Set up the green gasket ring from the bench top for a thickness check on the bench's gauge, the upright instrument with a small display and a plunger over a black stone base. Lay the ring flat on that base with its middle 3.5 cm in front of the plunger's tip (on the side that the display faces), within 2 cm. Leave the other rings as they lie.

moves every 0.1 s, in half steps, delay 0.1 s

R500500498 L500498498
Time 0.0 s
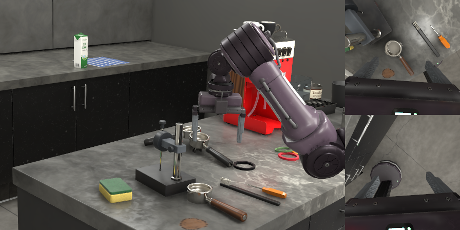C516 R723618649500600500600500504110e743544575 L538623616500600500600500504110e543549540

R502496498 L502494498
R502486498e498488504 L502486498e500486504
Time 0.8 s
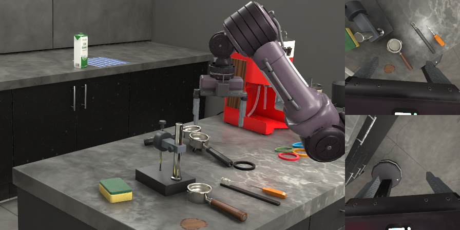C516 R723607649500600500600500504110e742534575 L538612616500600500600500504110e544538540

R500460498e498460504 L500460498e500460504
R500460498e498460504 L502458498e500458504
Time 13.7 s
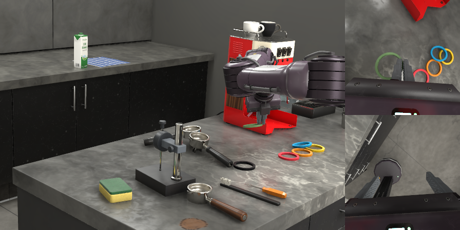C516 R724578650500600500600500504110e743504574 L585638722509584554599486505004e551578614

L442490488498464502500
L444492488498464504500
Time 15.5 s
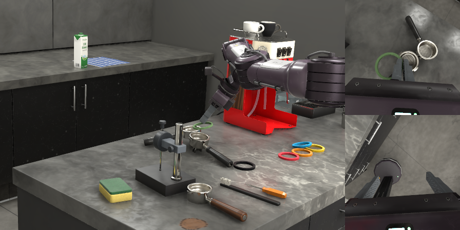C516 R723578649500600500600500504110e743505574 L531635706448584515523497597004e561573620

L455500465500464504500e543484517
L457502461500464504500e530488511
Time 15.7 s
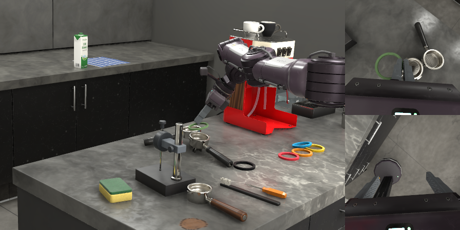C516 R723578650500600500600500504110e743505574 L526635703445583507510498600004e565571622

L457504459498464502500e510494504
L457506457498464502500e490504496
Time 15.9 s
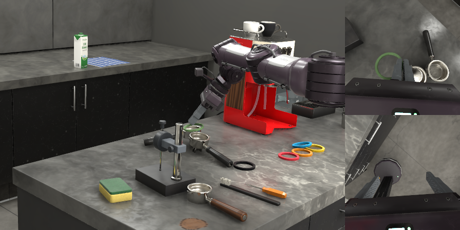C516 R724578650500600500600500504110e743504574 L523636700444583501499498600004e568569623

L457506455498464504500e478514493
L457504455498466504500e476516491
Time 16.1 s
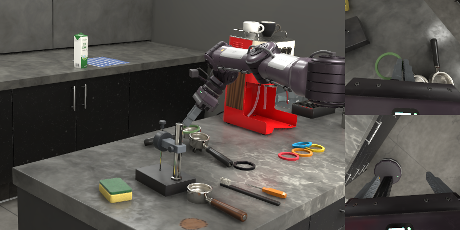C516 R724578649500600500600500504110e743504574 L517637695444582490482499598004e567569623

L459504453498466502500e472520489
L461506453498464504500e474528487
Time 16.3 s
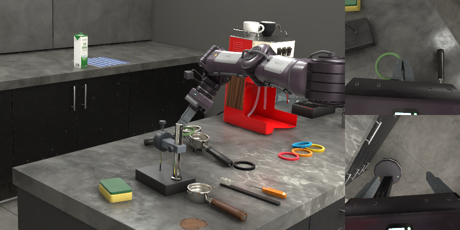C516 R723578649500600500600500504110e743505574 L512637691445582482469500595004e565571622

L461506451498464504500e474532485
L460508447500464504500e473532483
